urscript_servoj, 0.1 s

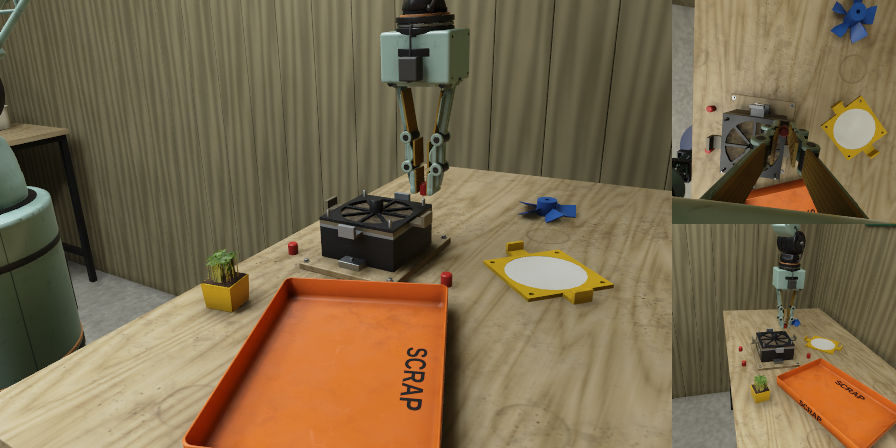R joints 52 37 105 0 38 -52, 487 -594 131, 0 -1 -100, 0 -100 1, 17. Torso joints 148. Base. Camera -371 -1000 408, 77 53 -35, 55 -83 -5
servoj([0.9150, 0.6382, 1.8395, -0.0021, 0.6578, -0.9093])
rq_move(231)
set_torso([0.148])
set_base([0.000, 0.000, 0.0000])

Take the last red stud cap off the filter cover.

servoj([0.9302, 0.6691, 1.7620, -0.0010, 0.7111, -0.9252])
rq_move(255)
